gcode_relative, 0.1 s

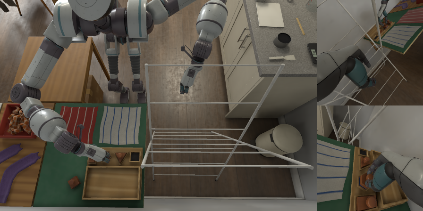R 774 -20 75, -1 0 -100, 43 90 -1, 17, tips 22 38 152, 30 77 155, 6 75 153. L 396 455 192, 1 0 -100, -93 38 -1, 28, tips 21 -24 153, 22 -91 154, 8 -54 93. Base. Camera 924 312 1210, -37 -1 -93, -1 100 -1

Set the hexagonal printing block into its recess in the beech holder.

T1 G91 G1 X-0.1 Y0.0 Z-2.8 A0.0 B0.0 C0.0 S2.6
T2 G91 G1 X0.0 Y0.0 Z0.0 A0.0 B0.0 C0.0 S27.7
